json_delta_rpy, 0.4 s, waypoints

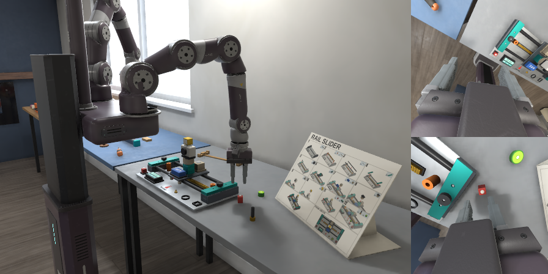R 416 -277 95, -1 0 -100, 75 -66 0, 34. L 304 351 351, 0 0 -100, 34 -94 0, 85. Base. Camera -410 -1140 567, 59 77 -24, 79 -61 -1

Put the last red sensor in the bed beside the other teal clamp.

{"right": {"position": {"x": 6.2, "y": -4.8, "z": -75.1}, "rotation": {"roll": -0.1, "pitch": -0.4, "yaw": 0.3}}, "left": {"position": {"x": -0.5, "y": 0.6, "z": 0.0}, "rotation": {"roll": 0.0, "pitch": -0.1, "yaw": 0.0}}, "base": {"forward": -0.1, "left": 0.0, "turn_left": 0.0}}
